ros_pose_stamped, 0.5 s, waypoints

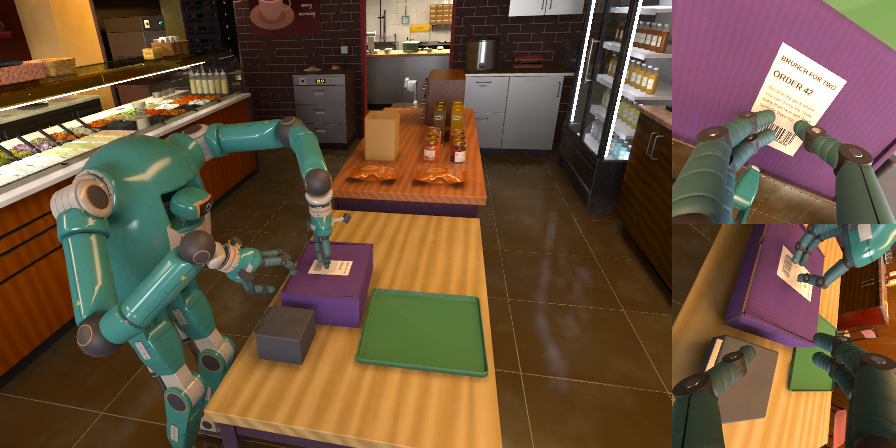R 493 -162 170, 42 64 -64, 64 29 71, 60, tips 0 -39 146, 12 38 146, -12 38 147. L 534 40 113, 2 3 -100, 53 -85 -2, 19, tips 0 19 146, 12 -17 147, -12 -17 147. Base. Camera 942 -988 751, -31 85 -43, 95 32 -4
right_pose: {position: {x: 0.4932, y: -0.1625, z: 0.1695}, orientation: {x: 0.420, y: 0.803, z: 0.421, w: 0.041}}
right_gripper: {position: 0.0598}
right_thumb: {thumb_x: 0.0000, thumb_y: -0.0389, thumb_z: 0.1459}
right_index: {index_x: 0.0115, index_y: 0.0378, index_z: 0.1465}
right_middle: {middle_x: -0.0115, middle_y: 0.0381, middle_z: 0.1469}
left_pose: {position: {x: 0.5338, y: 0.0401, z: 0.1133}, orientation: {x: -0.961, y: -0.278, z: -0.013, w: 0.012}}
left_gripper: {position: 0.0185}
left_thumb: {thumb_x: 0.0000, thumb_y: 0.0188, thumb_z: 0.1462}
left_index: {index_x: 0.0115, index_y: -0.0170, index_z: 0.1465}
left_middle: {middle_x: -0.0115, middle_y: -0.0167, middle_z: 0.1469}
base: {forward: 0.0000, left: 0.0000, turn_left: 0.000}

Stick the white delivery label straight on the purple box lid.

right_pose: {position: {x: 0.4926, y: -0.1620, z: 0.1683}, orientation: {x: 0.421, y: 0.803, z: 0.420, w: 0.041}}
right_gripper: {position: 0.0603}
right_thumb: {thumb_x: 0.0000, thumb_y: -0.0392, thumb_z: 0.1459}
right_index: {index_x: 0.0115, index_y: 0.0384, index_z: 0.1465}
right_middle: {middle_x: -0.0115, middle_y: 0.0385, middle_z: 0.1469}
left_pose: {position: {x: 0.5154, y: 0.0378, z: 0.0972}, orientation: {x: -0.961, y: -0.278, z: -0.011, w: 0.012}}
left_gripper: {position: 0.0179}
left_thumb: {thumb_x: 0.0000, thumb_y: 0.0178, thumb_z: 0.1452}
left_index: {index_x: 0.0115, index_y: -0.0177, index_z: 0.1464}
left_middle: {middle_x: -0.0115, middle_y: -0.0163, middle_z: 0.1463}
base: {forward: -0.0001, left: -0.0002, turn_left: 0.000}
